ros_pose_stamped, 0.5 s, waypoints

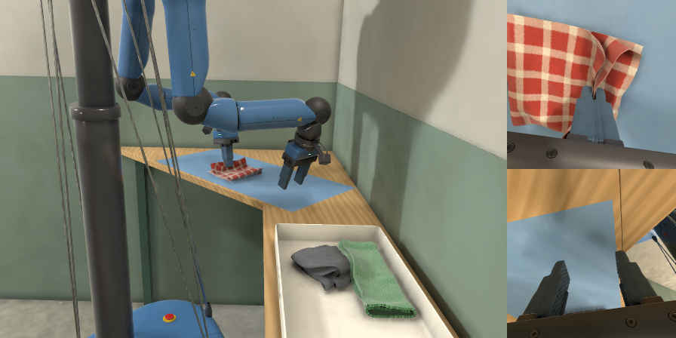R 377 -196 872, -11 33 -94, -95 -32 0, 57. L 330 184 830, 5 -18 -98, -25 95 -19, 2. Base. Camera -195 -1195 1241, 40 87 -28, 91 -41 2
right_pose: {position: {x: 0.3768, y: -0.1957, z: 0.8720}, orientation: {x: -0.801, y: 0.572, z: 0.142, w: 0.102}}
right_gripper: {position: 0.0566}
left_pose: {position: {x: 0.3301, y: 0.1845, z: 0.8299}, orientation: {x: -0.127, y: 0.987, z: -0.093, w: 0.011}}
left_gripper: {position: 0.0024}
base: {forward: 0.0000, left: 0.0000, turn_left: 0.000}

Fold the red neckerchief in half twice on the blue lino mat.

right_pose: {position: {x: 0.3771, y: -0.1956, z: 0.8721}, orientation: {x: -0.801, y: 0.572, z: 0.142, w: 0.102}}
left_pose: {position: {x: 0.3462, y: 0.1457, z: 0.8784}, orientation: {x: -0.100, y: 0.993, z: -0.060, w: 0.011}}
left_gripper: {position: 0.0050}
